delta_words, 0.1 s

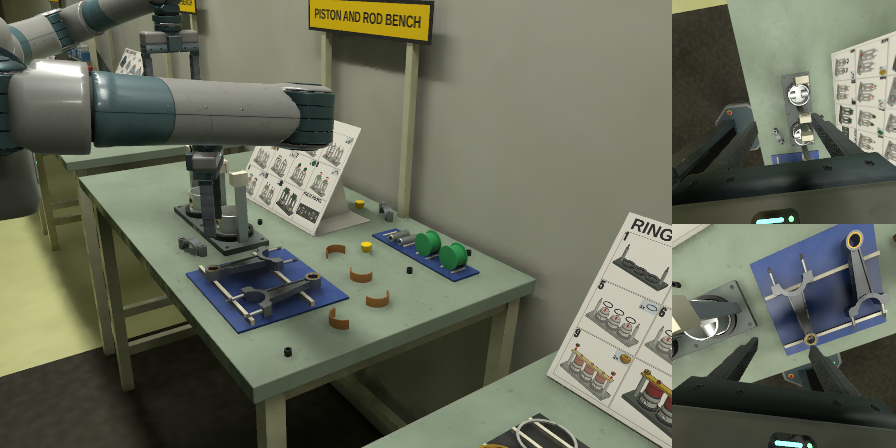R -262 485 1180, 0 100 0, 6 0 -100, 95. L -399 275 1465, 0 100 0, 83 0 56, 100. Base. Camera 604, 0 38 92, 100 -1 0

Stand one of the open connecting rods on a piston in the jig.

R right 51 up 3 near 10 ccw 21 L right 0 tipaway 0 B500500500
